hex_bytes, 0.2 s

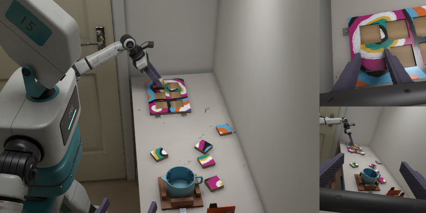R -89 882 697, 28 7 96, 94 -21 -26, 128. L -16 1140 1660, 53 85 5, 9 0 -100, 53. Base. Camera 1192, -1 62 79, 100 1 0

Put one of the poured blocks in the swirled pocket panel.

8008008008008008000007F17FD81C800800800A9A800800800
